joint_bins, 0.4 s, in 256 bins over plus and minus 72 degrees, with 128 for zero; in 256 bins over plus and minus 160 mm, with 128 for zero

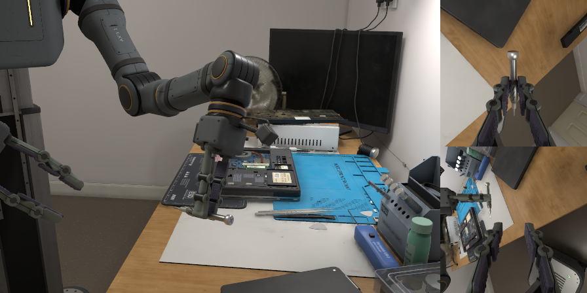R joints 31 1 85 47 -98 8, 598 -59 204, 18 71 -68, 18 -70 -69, 36. L joints 35 5 74 30 -96 19, 629 159 133, 20 -42 -89, 20 -87 46, 13. Torso joints 712. Camera 1118 -200 427, -75 59 -30, 62 78 0

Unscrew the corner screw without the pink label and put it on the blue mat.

128 125 125 125 130 126 87 129 116 123 137 136 112 1 128
